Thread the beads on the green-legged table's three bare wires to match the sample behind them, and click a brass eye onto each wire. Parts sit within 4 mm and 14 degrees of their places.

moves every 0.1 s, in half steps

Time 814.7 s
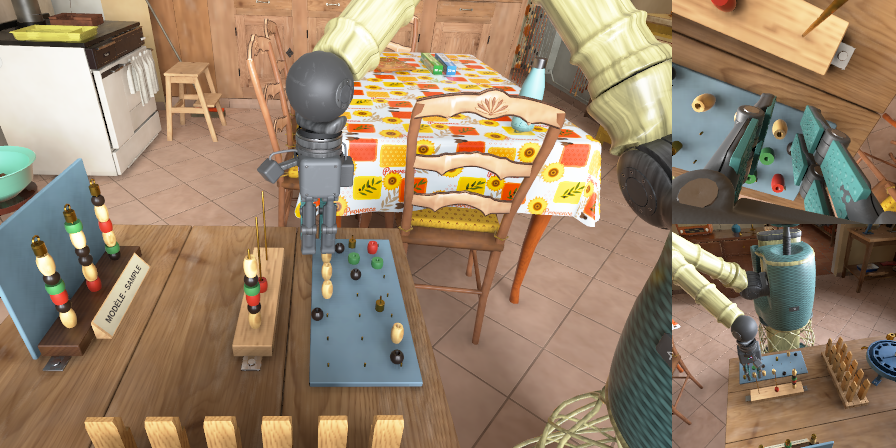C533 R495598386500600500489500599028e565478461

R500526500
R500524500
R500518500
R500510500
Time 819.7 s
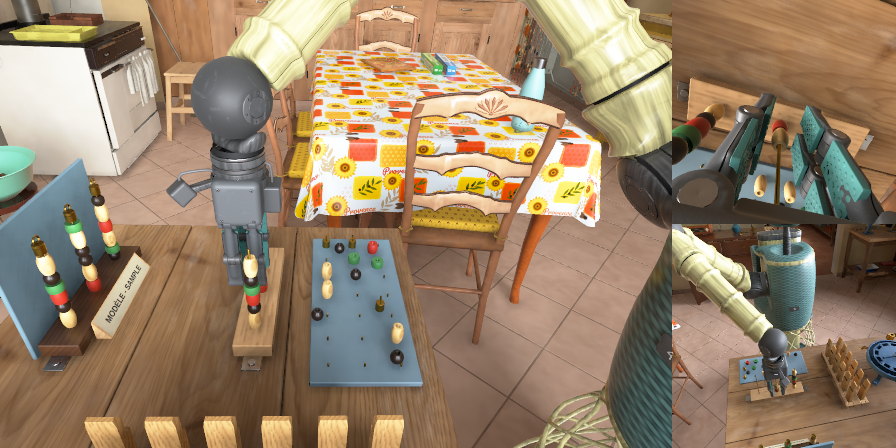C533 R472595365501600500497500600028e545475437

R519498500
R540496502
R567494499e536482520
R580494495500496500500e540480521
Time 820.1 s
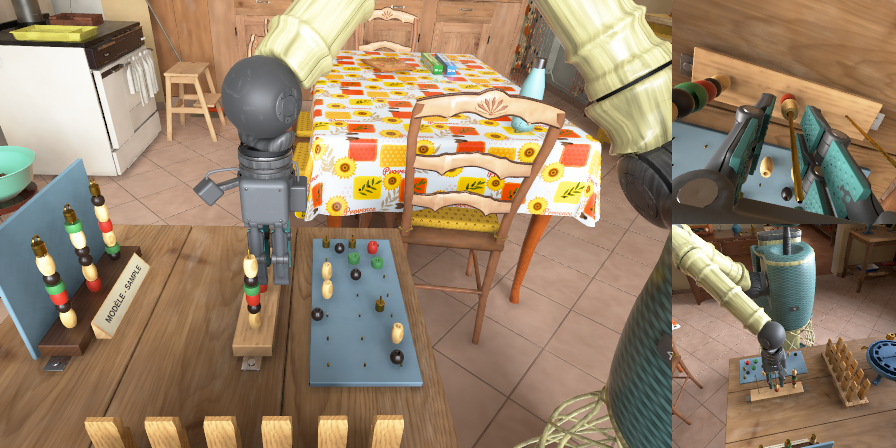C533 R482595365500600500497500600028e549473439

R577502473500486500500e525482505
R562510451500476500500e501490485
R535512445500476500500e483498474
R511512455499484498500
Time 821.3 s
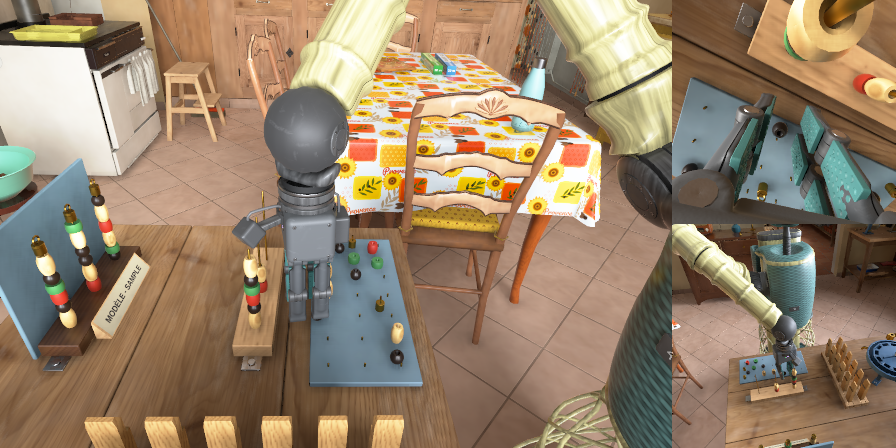C533 R493600354500600500480500598028e547471433

R500528500
R500522500e487508498
R500514500e492508501
Re496504501
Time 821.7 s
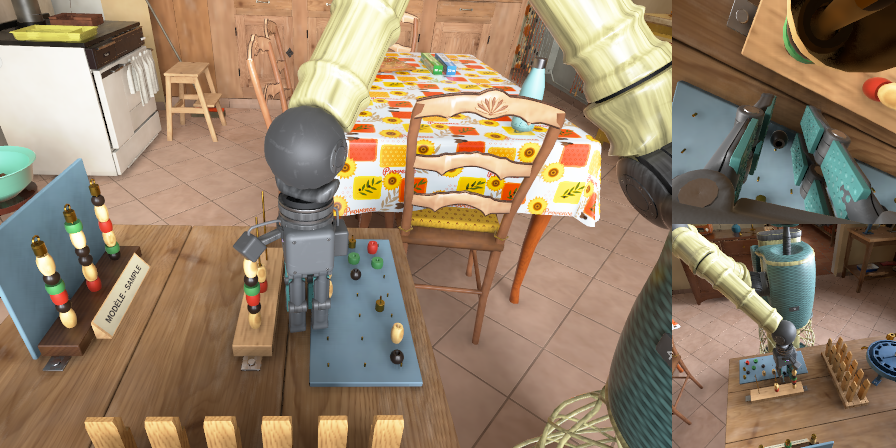C533 R493604354500600500480500598028e545472432

hold
hold
R502500499500500500484
hold
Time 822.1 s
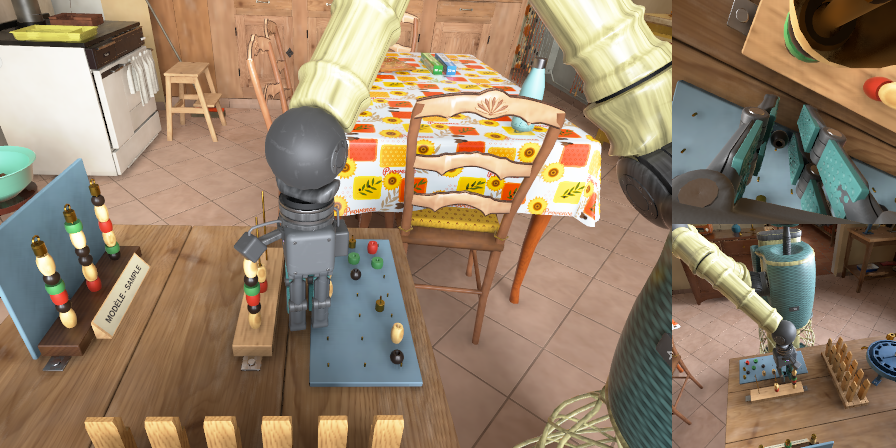C533 R493604354500600500480500598016e545472432

hold
R499500498500500500495
hold
R500500500500500500495
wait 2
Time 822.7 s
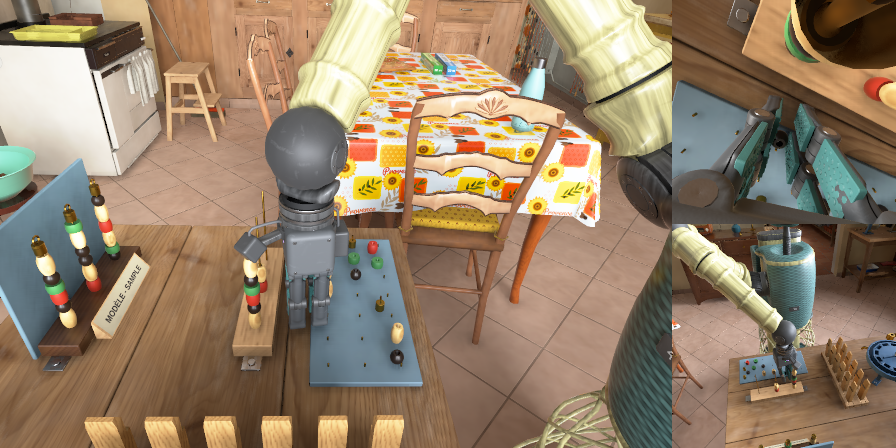C533 R493604354500600500480500598015e544472432

hold
R499478498
R500452500
R498426501500504500500e538480521
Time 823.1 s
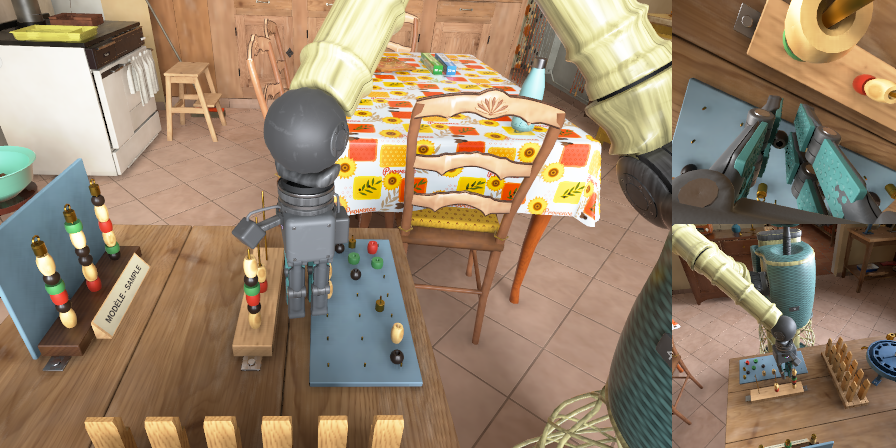C533 R493598354500600500481500598015e547471433

R496412501500506500500e543480524
R489406506500508500500e545478521
R482408510500510500500e542480518
R471412516502512499500e532486515
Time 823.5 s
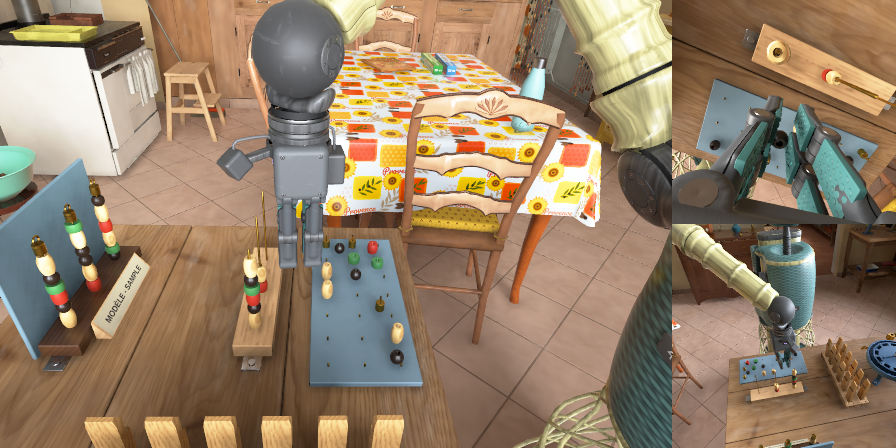C533 R490578355500600499487501599015e557466438

R459418522502512499500
R443438531500510500500
R430458537500510500500
R433480534500510500500e484512501
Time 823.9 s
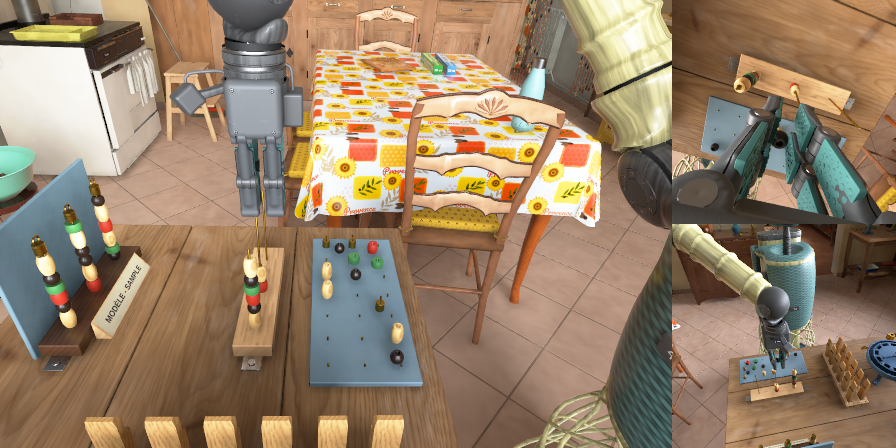C533 R477565362500600499495501600015e559466440

R449496525e482512502
R473502515503504501500e489508499
Re497502499
hold
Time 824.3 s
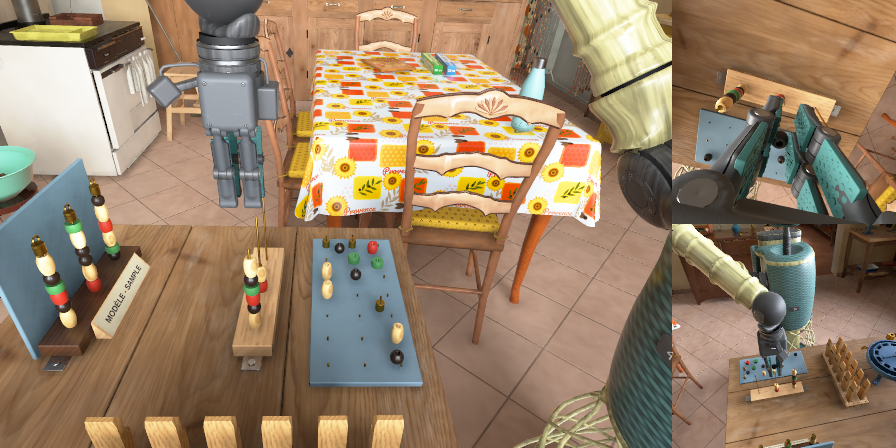C533 R472566365500600500498500600015e556468440

hold
R501514497
R501526497
R501528497
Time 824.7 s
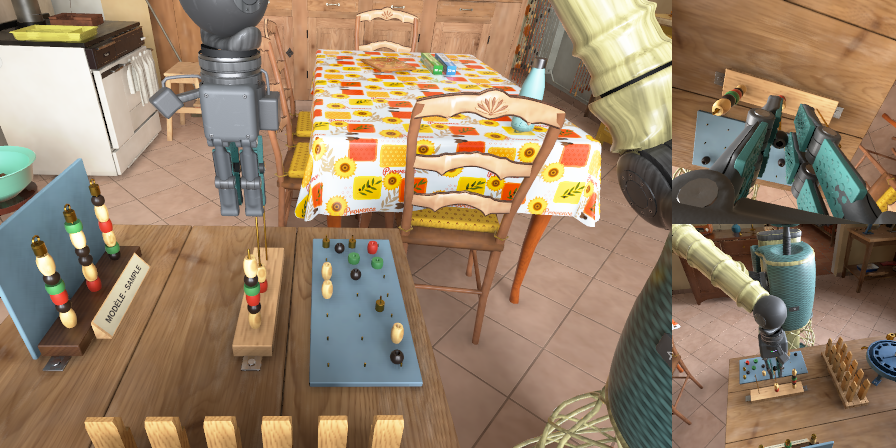C533 R472569365500600500498500600015e556468440

R500524500
R500532500
R500546500
R499564498e475518500
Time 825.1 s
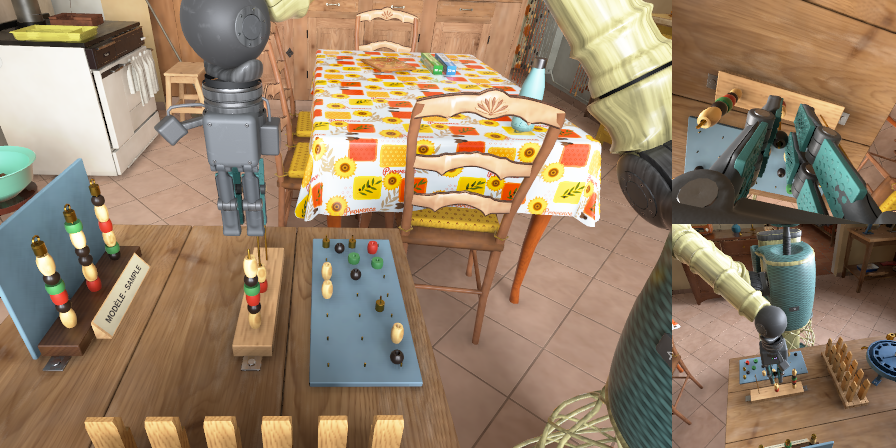C533 R472578365500600500498500600015e553470439

R502574499e469524502
R500564500e474518498
R500544500498500501513
R501520497
